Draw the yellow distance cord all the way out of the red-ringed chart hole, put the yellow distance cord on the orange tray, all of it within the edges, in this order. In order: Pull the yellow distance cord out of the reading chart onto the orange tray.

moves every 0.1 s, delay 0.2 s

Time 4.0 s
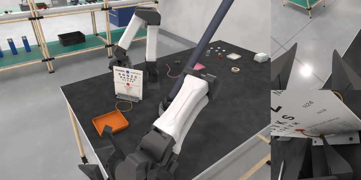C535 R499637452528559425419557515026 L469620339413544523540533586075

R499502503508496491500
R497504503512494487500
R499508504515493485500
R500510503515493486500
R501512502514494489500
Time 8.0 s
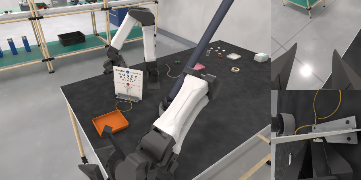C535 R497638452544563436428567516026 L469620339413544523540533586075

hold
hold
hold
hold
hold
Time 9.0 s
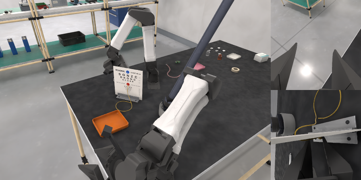C535 R497638452544563436428567516026 L469620339413544523540533586075

hold
hold
hold
hold
hold
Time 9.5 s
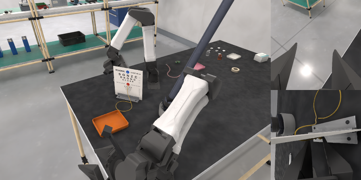C535 R497638452544563436428567516026 L469620339413544523540533586075

hold
hold
hold
hold
hold
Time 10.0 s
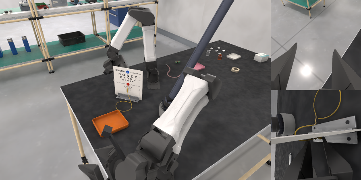C535 R497638452544563436428567516026 L469620339413544523540533586075

hold
hold
hold
hold
hold
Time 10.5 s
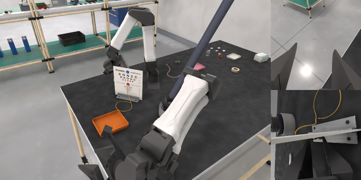C535 R497638452544563436428567516026 L469620339413544523540533586075

hold
hold
hold
hold
hold
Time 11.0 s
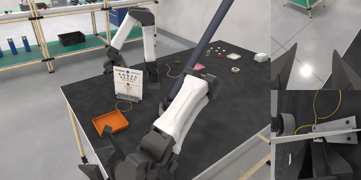C535 R497638452544563436428567516026 L469620339413544523540533586075

hold
hold
hold
hold
hold
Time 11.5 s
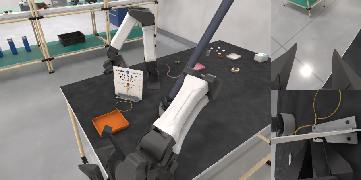C535 R497638452544563436428567516026 L469620339413544523540533586075

R497496499496501506500
R496494500494502512500
R496492500492503518500
R496491499490504523500
R495490498489504526500
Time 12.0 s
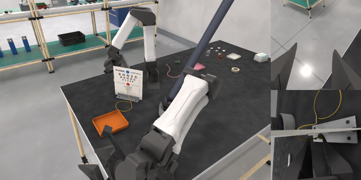C535 R497637453537564433422561516026 L469620339413544523540533586075

R494490496489504528495
R492490495489504528500
R492491495489504527500
R491492495490503523500
R492493496492502519500
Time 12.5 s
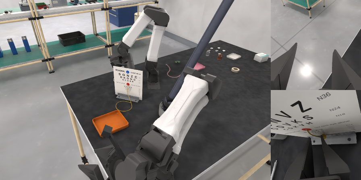C535 R498634452516565426410540516021 L469620339413544523540533586075

R493494497494501514500
R494495498
hold
hold
R499498497498499501492
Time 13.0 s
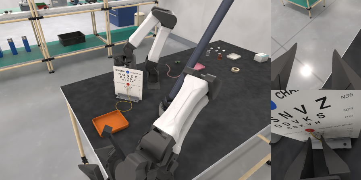C535 R496633452504562422405526516021 L469620339413544523540533586075

R499498497498498499500
R499498497
R498498497498499499487
hold
R498497499499499501500
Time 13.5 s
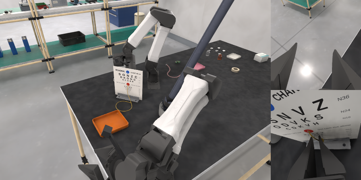C535 R496633451506562422405528515000 L469620339413544523540533586075

R496494505503498505500
R493491512509496510500
R491487521516494516500
R490485531524492520500
R490480542529493522500
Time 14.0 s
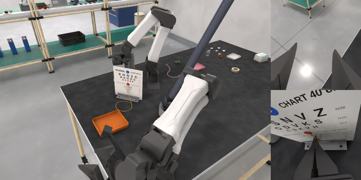C535 R491629454499567426402515515000 L469620339413544523540533586075

R489473549532496524500
R490467552533498523500
R491463551532499522500
R490459549531500521500
R488456546530500521500
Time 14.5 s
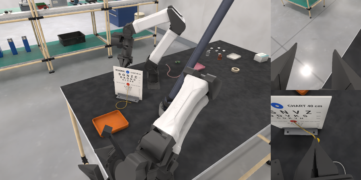C535 R483616469474583451404478514000 L469620339413544523540533586075

R485453543529500522500
R484450540528500522500
R483449539527500522500
R483447538527500522500
R483446536527500522500
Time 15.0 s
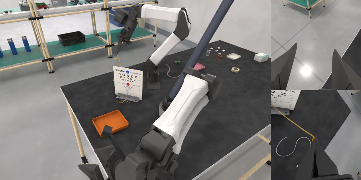C535 R476596485446582480416446504000 L469620339413544523540533586075

R482443534526500522500
R479439533526500522500
R477436532525500522500
R476435531525500522500
R475435531526500521500
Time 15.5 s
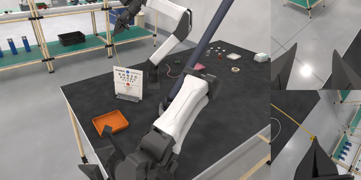C535 R469574496426567502433427487000 L469620339413544523540533586075

R476437529525501520500
R477441527524501519500
R480447524521501516500
R483454520519501514500
R486464515515501511500
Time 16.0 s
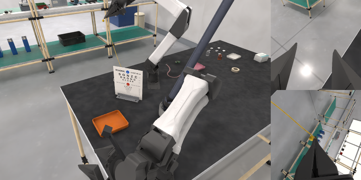C535 R461553505413545518451419466000 L469620339413544523540533586075

R490473511512501508500
hold
R496489506
hold
hold
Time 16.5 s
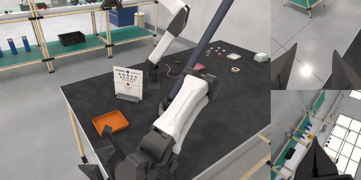C535 R458543508409535523458420457000 L469620339413544523540533586075

hold
hold
hold
hold
hold
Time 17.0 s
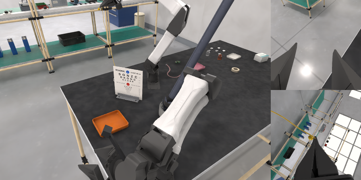C535 R458543509409534523458420456000 L469620339413544523540533586075

hold
hold
hold
hold
hold
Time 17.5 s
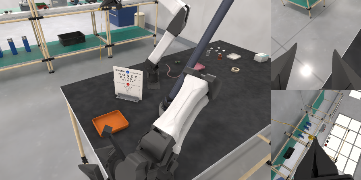C535 R458543509409534523458420456000 L469620339413544523540533586075

hold
hold
hold
hold
hold
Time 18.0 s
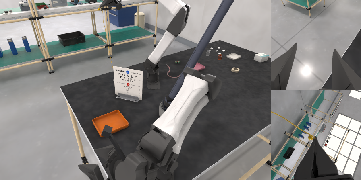C535 R458543509409534524458420456000 L469620339413544523540533586075

hold
hold
hold
hold
hold
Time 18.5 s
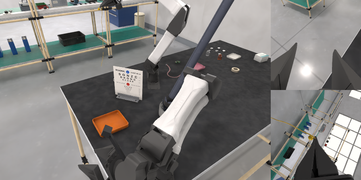C535 R458543509409534524458420456000 L469620339413544523540533586075

hold
hold
hold
hold
hold
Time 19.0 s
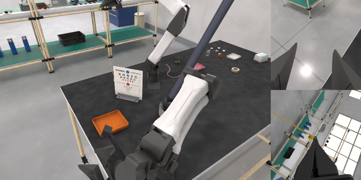C535 R458543509409534524458420456000 L469620339413544523540533586075

hold
hold
hold
hold
hold
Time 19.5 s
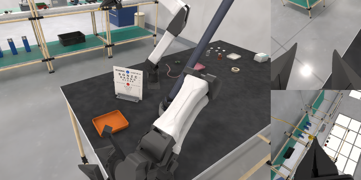C535 R458543509409534524458420456000 L469620339413544523540533586075

hold
hold
hold
hold
hold
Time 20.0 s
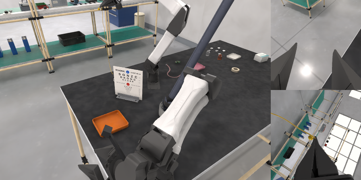C535 R458543509409534524459420456000 L469620339413544523540533586075

hold
hold
hold
hold
hold
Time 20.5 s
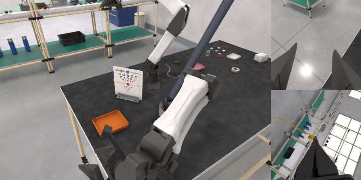C535 R458543509409534524459420456000 L469620339413544523540533586075

hold
hold
hold
hold
hold
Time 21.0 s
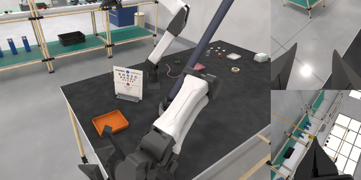C535 R458543509409534524459420456000 L469620339413544523540533586075

hold
hold
hold
hold
hold
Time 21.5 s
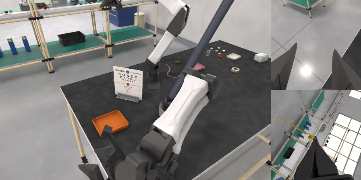C535 R458543509409534524459420456000 L469620339413544523540533586075

hold
hold
hold
hold
hold
